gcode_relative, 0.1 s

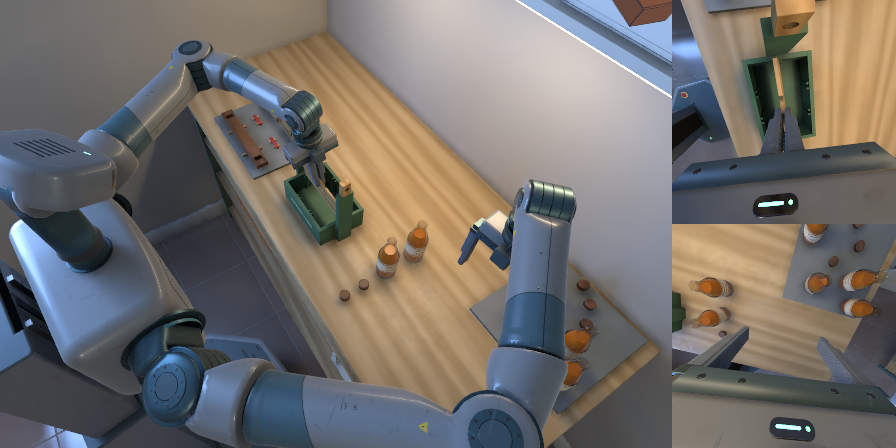R 630 -401 267, 0 0 -100, 0 -100 0, 128. L 580 109 147, 13 -2 -99, 98 -12 13, 5. Base. Camera 150 -495 1034, 35 43 -83, 78 -63 0

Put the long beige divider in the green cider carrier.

T1 G91 G1 X-0.3 Y0.2 Z0.2
T2 G91 G1 X3.8 Y0.3 Z-2.0 A0.1 B2.9 C0.0 S0.1
